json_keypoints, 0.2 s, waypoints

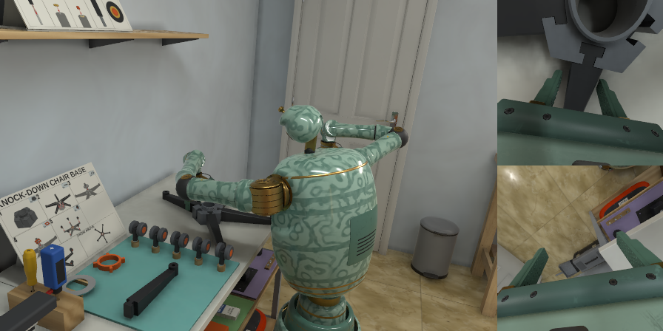R 328 -428 161, 0 -1 -100, 0 100 -1, 110. L 631 107 31, -1 -1 -100, -8 100 -1, 56. Base. Camera -636 1159 791, 64 -70 -32, -72 -69 7
{"right": {"points": [327.6, -427.6, 280.7, 327.9, -493.5, 161.2, 327.9, -363.5, 160.2]}, "left": {"points": [631.7, 107.6, 150.7, 627.9, 144.8, 30.5, 634.2, 68.9, 30.9]}, "base": [0.0, 0.0, 0.000]}

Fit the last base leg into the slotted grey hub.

{"right": {"points": [326.9, -428.6, 281.7, 327.1, -493.6, 161.7, 327.2, -363.6, 161.7]}, "left": {"points": [624.8, 114.4, 188.0, 621.3, 151.8, 67.9, 627.6, 75.9, 68.2]}, "base": [-0.2, 0.5, 0.000]}
